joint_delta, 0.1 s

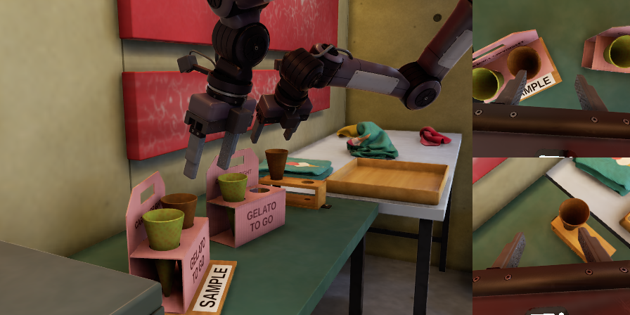R joints 30 21 -43 95 -30 -107 -64, 555 -178 182, 41 -55 -73, -79 -61 2, 76. L joints 70 41 -76 87 -69 -21 -76, 593 168 182, 32 -14 -94, -39 -92 0, 70. Torso joints 781. Base. Camera 354 839 334, 27 -94 -19, -96 -27 -1

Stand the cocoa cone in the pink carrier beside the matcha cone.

R475525523502516493517500 B500500500
